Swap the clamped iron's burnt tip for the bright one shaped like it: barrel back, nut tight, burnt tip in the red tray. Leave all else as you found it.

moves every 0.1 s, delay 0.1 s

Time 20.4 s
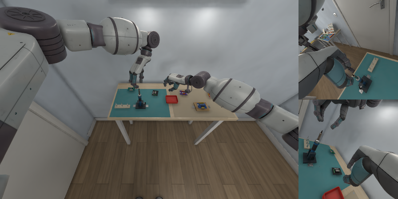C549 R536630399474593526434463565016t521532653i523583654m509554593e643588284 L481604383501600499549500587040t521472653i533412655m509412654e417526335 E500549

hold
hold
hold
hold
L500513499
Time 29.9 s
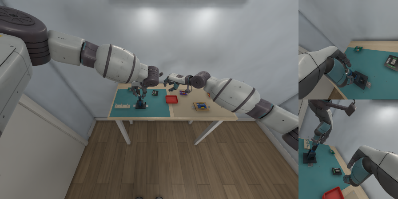C549 R536630399473593526434463565016t521532653i523583654m509554593e642588284 L481632383500600499573500432034t522469653i534414655m508415655e406525331 E500549

L499500499500556499500e454485476
L500499500500556499500e456488475
L499500500500553498500e463490477
L499500500500550498500e479481483
L499499500500541498500
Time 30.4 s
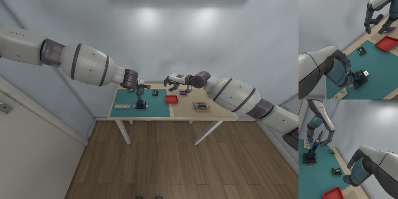C549 R536630399474593526434463565016t521532653i523583654m509554593e643588284 L481632382498600499470499405033t521469653i534415655m508415655e384515318 E500549

L500498502500526498500
L500501501500514498500
L500500501500510499500
L499500501500509500500
L499500501499509500500
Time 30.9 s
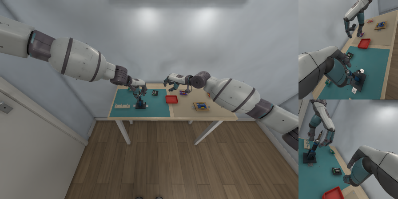C549 R536630399474593526434463565016t521532653i523583654m509554593e643588284 L481632382500600500435500424033t521469653i534415655m508415655e387507318 E500549

L500501499499509500500
L500500500500509500500e513486502
L499500500500509500500e507493501
L499500500499509500500e504497501
L500500501500509500500e497504500
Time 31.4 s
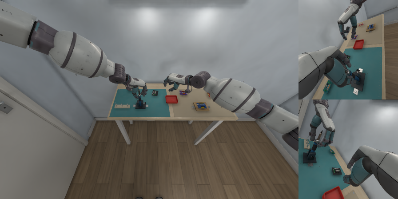C549 R536630399474593526434463565016t521532653i523583654m509554593e642588284 L481632382500600500423500436033t521469653i534415655m508415655e393501319 E500549

L500500501500509500500e489514499
L500502499500512500500e472534496
L501499500500517499500e460554492
L499500499500520499500
L498497502500521499500
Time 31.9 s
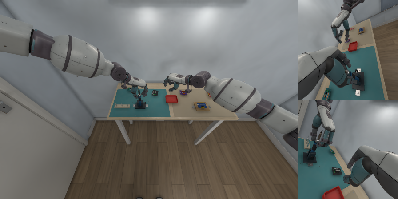C549 R536630399474593526434463565016t521532653i523583654m509554593e642587284 L481632382499600500410499457033t521469653i534415655m508415655e379519316 E500549

L498503499499521499500
L500500500500523499500
L500499501501531500500e505532506
L500501501500538500500
L500502501499544500500e529525519
